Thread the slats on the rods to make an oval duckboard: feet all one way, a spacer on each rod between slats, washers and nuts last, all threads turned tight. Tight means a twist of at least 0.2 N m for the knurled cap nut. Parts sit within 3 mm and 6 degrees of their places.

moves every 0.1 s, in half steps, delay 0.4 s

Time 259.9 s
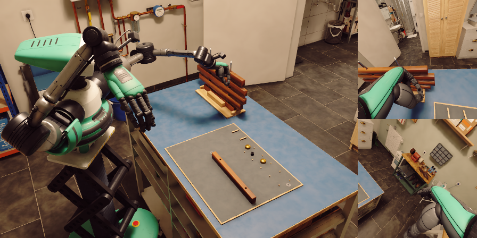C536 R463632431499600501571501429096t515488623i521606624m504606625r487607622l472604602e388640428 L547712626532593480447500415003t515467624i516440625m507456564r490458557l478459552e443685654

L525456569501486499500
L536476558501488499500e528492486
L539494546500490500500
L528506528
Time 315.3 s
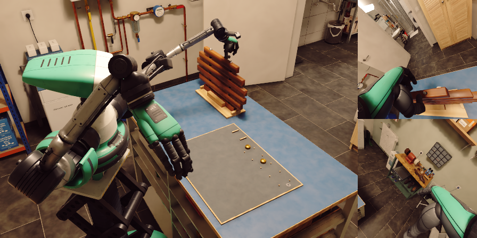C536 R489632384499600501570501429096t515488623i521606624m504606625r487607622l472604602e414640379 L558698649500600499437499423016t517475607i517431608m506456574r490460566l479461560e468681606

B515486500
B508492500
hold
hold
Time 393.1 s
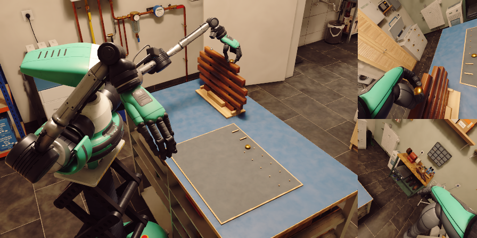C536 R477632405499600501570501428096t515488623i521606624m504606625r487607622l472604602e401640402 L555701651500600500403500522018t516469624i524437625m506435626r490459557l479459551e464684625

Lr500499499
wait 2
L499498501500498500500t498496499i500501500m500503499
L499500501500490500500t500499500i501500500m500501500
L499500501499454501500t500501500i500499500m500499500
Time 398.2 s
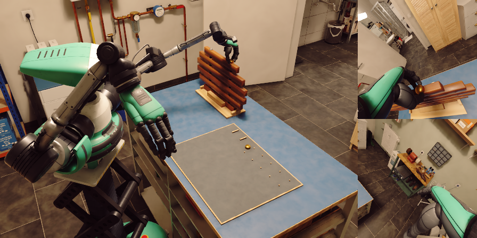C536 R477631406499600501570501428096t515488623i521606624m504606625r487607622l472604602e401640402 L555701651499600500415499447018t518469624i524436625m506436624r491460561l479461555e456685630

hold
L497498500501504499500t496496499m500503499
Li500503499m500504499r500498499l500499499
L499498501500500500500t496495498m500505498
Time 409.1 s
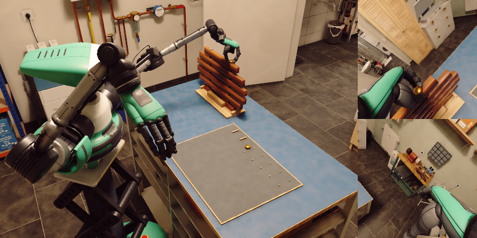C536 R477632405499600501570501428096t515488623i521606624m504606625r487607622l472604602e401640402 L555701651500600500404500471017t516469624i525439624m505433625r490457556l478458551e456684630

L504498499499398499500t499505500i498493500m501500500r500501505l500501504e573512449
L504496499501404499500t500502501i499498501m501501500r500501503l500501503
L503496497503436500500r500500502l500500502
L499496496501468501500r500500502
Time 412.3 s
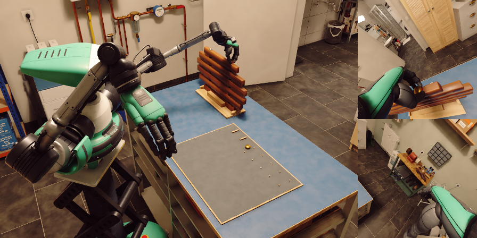C536 R477632405499600501570501428096t515488623i521606624m504606625r487607622l472604602e402640402 L555701651501600500420501439012t521466623i524440625m504438625r490459557l478459552e457686629

L500500500500512500500t488478490i498510496
L500500500500514500500
L499500501500514500500t487478490m501513494
L499500501500514500500t487477490m501514494
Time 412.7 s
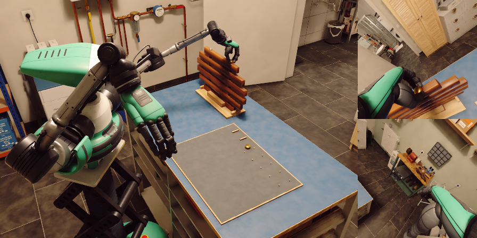C536 R478632405499600501570501428096t515488623i521606624m504606625r487607622l472604602e401640402 L555701651500600500413500450012t521466623i524440624m505437625r490457556l478458551e456685630

L499500501500512500500t487476489m501515493
L500500500500496500500
Lt486475489m500514494
hold
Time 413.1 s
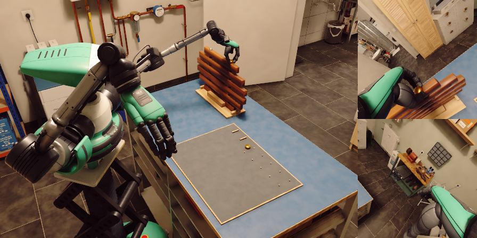C536 R478632405499600501570501428096t515488623i521606624m504606625r487607622l472604602e401640402 L555701651500600500409500458013t521466623i524441624m505437625r489457556l478458551e456685630

hold
Lm500517493
Lt494484494i499506498m500511496
Lt498496499i500501500m501503499
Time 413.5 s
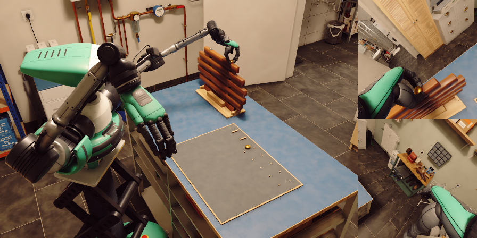C536 R478632405499600501570501428096t515488623i521606624m504606625r487607622l472604602e401640402 L555701651500600500410500455013t519466623i524441624m505436625r489457556l478458551e456685630

Lt500501500i500499500m501499500
Lt499502500i500498500m501498500
Li500498500m500498500
Lt498502500i500497500m500498500
Lt498508500i500492500m500494499r500501502l500501501
Lt496511500i499491500m501493499r501504504l500500503
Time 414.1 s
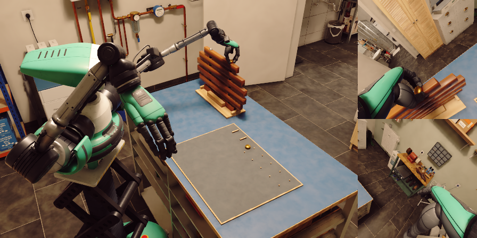C536 R477632405499600501570501428096t515488623i521606624m504606625r487607622l472604602e401640402 L555701651500600500410500456016t520468624i525440625m505435626r489457556l478458551e456685630

Li499493501m501496500r500501505l500501503
Lt497503501r500501503l501502506
L500496500r500499504
L500490500m500501500l500500503
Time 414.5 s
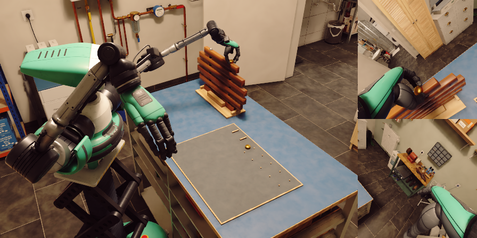C536 R478632405499600501570501428096t515488623i521606624m504606625r487607622l472604602e402640402 L555701651500600500410500456026t519473624i525434624m505430625r490458557l478459552e456685630

L500480500t500499500r500499503l501500502
L500468500r500500502
L500462500
L500468500r500501501
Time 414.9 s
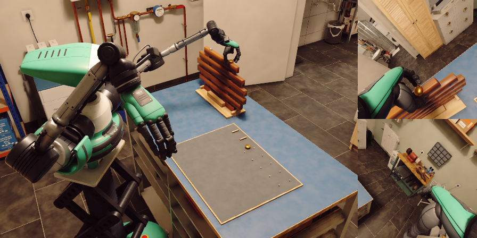C536 R478632405499600501570501428096t515488623i521606624m504606625r487607622l472604602e401640402 L555701651500600500410500456036t515479625i524429625m506427625r490459562l478461558e456685630

L499480501r500501501
L500490500
hold
Lr500500501
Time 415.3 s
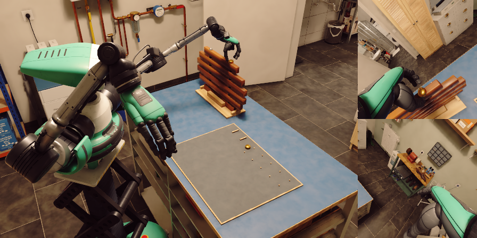C536 R478632405499600501570501428096t515488623i521606624m504606625r487607622l472604602e401640402 L555695651500600500410500456035t515478625i524429625m506428625r490459565l479461559e460685628

hold
L494498497
L484492490
L470486479
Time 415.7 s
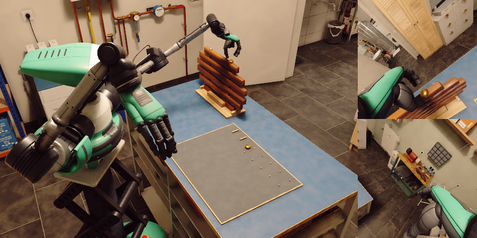C536 R478632405499600501570501428096t515488623i521606624m504606625r487607622l472604602e401640402 L555693651500600500410500456035t515478625i524429625m506428625r490460566l479461559e461685627

L457486464500498500500
L453494448
L464510437499496501500
L481528428497496500500
L501550422497496500500
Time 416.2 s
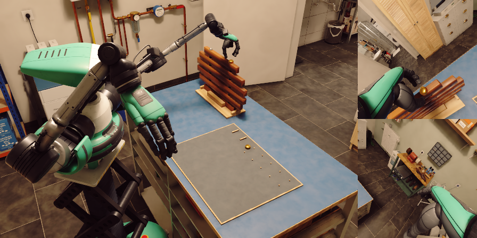C536 R478632405499600501570501428096t515488623i521606624m504606625r487607622l472604602e402640402 L551691648500600500410500456035t515478625i524429625m506428625r490460566l479461559e454683631

L515564419499494501500
L525572418499494501500
L526572416497494500500
L526572416497494500500
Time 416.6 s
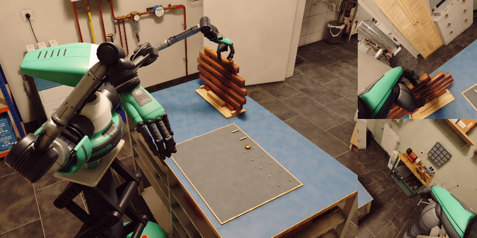C536 R477632405499600501570501428096t515488623i521606624m504606625r487607622l472604602e401640402 L545694635501600501412501453035t515478625i524429625m506428625r490460566l479461559e446679634

L526570416500494500500
L526570416500494500500
L526572416500494500500
L526572416499494499500e544544467
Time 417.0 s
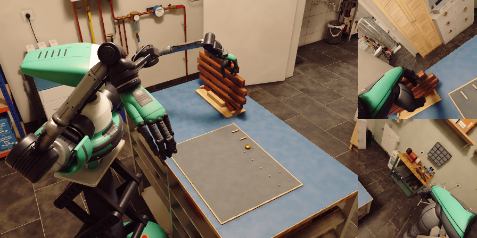C536 R478632405499600501570501428096t515488623i521606624m504606625r487607622l472604602e402640402 L551709618500600500414500449035t515478625i524429625m506428625r490460566l479461559e452684632

L525572418499494499500e548542460
L526568419500494500500e548542454
L526570416500494500500
L526570416
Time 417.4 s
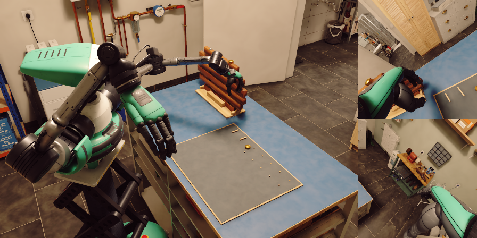C536 R478632405499600501570501428096t515488623i521606624m504606625r487607622l472604602e401640402 L556724601500600500416500445035t515478625i524429625m506428625r490460566l479461559e462694625

L526574419499494499500
L525574426499494499500
L521576433500494500500
L517576446501494499500
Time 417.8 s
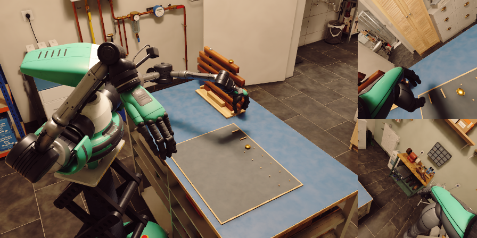C536 R477632405499600501570501428096t515488623i521606624m504606625r487607622l472604602e401640402 L562739584500600500419500442035t515478625i524429625m506428625r490460566l479461559e472703615

L512568459
L507548473499496499500
L504524484
L501510496
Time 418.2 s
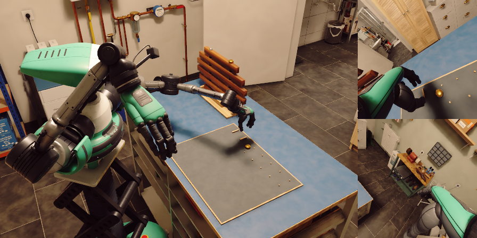C536 R478632405499600501570501428096t515488623i521606624m504606625r487607622l472604602e401640402 L567755569499600500421499438035t515478625i524429625m506428625r490460566l479461559e478712603

L500504500
L500500500
hold
hold
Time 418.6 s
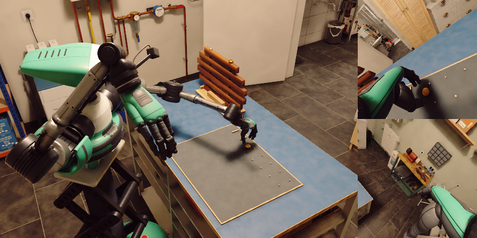C536 R478632405499600501570501428096t515488623i521606624m504606625r487607622l472604602e401640402 L568764564500600500423500436035t515478625i524429625m506428625r490460566l479461559e479715599

L500510503
L501522504
L504536507501500501500
L504544507
L504540504
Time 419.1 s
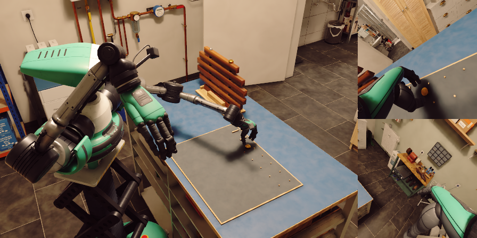C536 R478632405499600501570501428096t515488623i521606624m504606625r487607622l472604602e401640402 L568764564500600500423500436035t515478625i524429625m506428625r490460566l479461559e479715599

L501530501
L500518500e500500500
L499512501
hold
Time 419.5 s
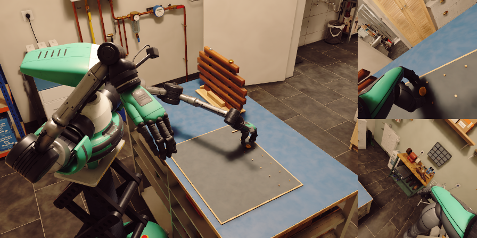C536 R478632405499600501570501428096t515488623i521606624m504606625r487607622l472604602e401640402 L569772566499600500423500436035t515478625i524429625m506428625r490460566l479461559e479717597

hold
hold
L500504500501500499500
L500502500t500497500i500503500m500503500
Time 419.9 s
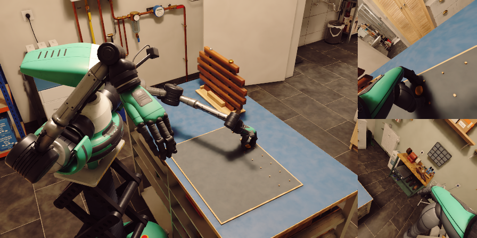C536 R477632405499600501570501428096t515488623i521606624m504606625r487607622l472604602e401640402 L569775566500600500423500436035t515478624i524429625m506428625r490460566l479461559e479717597

L499500501t500495500i500505500m500505500
L499498501i500505500m500505500
Lt500495500i500505500m500505500
Lt500495500i500505500m500505500
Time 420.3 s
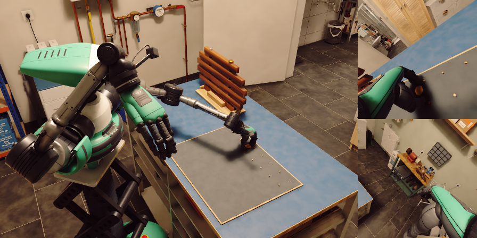C536 R477632405499600501570501428096t515488623i521606624m504606625r487607622l472604602e401640402 L569775566500600500423500436034t515478624i524429625m506429625r490460566l479461559e479717597

Lt500496500i500505500m500505500
Lt500498500i500501500m500505500
Lt500498499i500502499m500501499
Lt500493498i499504499m500502499r500500499
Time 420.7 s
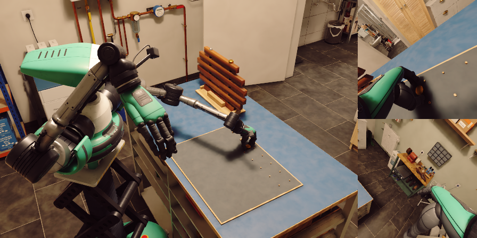C536 R478632405499600501570501428096t515488623i521606624m504606625r487607622l472604602e402640402 L569775566500600501423501436022t515472625i524435626m506435625r490460566l479461559e479717597

Lt500490497i499505498m500502498r500500497l500500497
Li499505499m500503499
Lr500500497
Lt501492498r500500497l501499498
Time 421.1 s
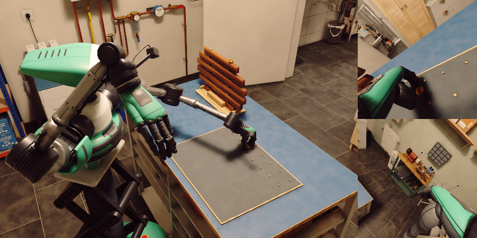C536 R478632405499600501570501428096t515488623i521606624m504606625r487607622l472604602e402640402 L569774566500600501423501436020t515472624i524437625m506437625r490460566l479461559e479717597

Lm500504499l501499498
Lr500500497l501499498
Li499506498r500500497l500500498
L500496500
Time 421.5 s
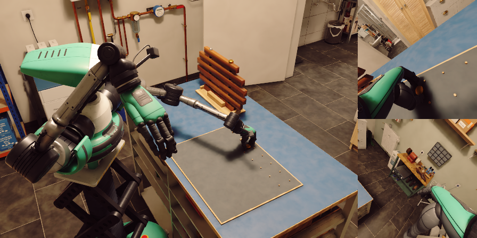C536 R478632405499600501570501428096t515488623i521606624m504606625r487607622l472604602e402640402 L569775566500600501423501436019t515470624i524437626m506437625r490460562l479461556e479717597

L500484500r500499498l500500498
L500468500
L499446501
L500432503499500501500t502492499i499505499r499499499l500499499
L500440503
